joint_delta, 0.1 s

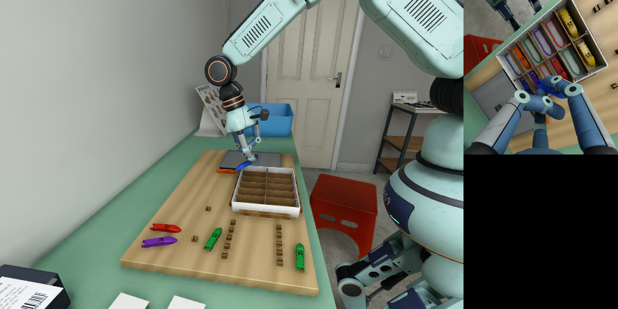R joints -1 35 89 -1 69 -28, 452 2 928, -35 -1 -94, 82 48 -31, 22, tips 0 27 106, 14 7 150, -14 6 150. Torso joints 274. Base. Camera 378 592 1181, 21 -90 -39, -97 -22 -2

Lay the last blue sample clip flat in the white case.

R534485552488514611485t500500499i493499498m506499497 B500500500
